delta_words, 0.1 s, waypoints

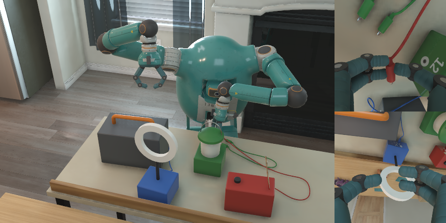R -90 805 1364, -1 94 -34, 100 -1 -5, 24, tips 0 -21 129, 12 20 131, -12 20 130. L 192 1137 1472, -18 96 -21, 1 -21 -98, 5, tips 0 13 128, 12 -9 130, -12 -11 130. Base. Camera 2019, -2 56 83, 100 3 0

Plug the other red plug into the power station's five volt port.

R left 1 away 1 tipaway 0 close 1t500499500i500501501m500500500 L left 1 cw 1 close 5t500483489i500514491m500515491 B459451500
